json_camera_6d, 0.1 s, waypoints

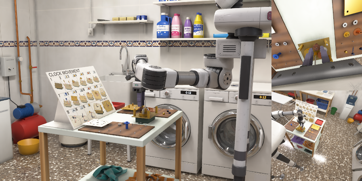R 27 70 1616, 0 99 16, 41 -14 90, 24. Base. Camera 403, 0 -99 -16
{"arm": {"position": [0.027, 0.070, 1.616], "rotation": [-0.912, -0.063, 0.405, 0.410, -0.142, 0.901], "gripper": 0.024}, "base": [0.000, 0.000, 0.000]}

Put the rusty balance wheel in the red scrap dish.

{"arm": {"position": [0.027, 0.078, 1.617], "rotation": [-0.918, -0.060, 0.391, 0.396, -0.142, 0.907], "gripper": 0.024}, "base": [0.000, 0.000, 0.000]}
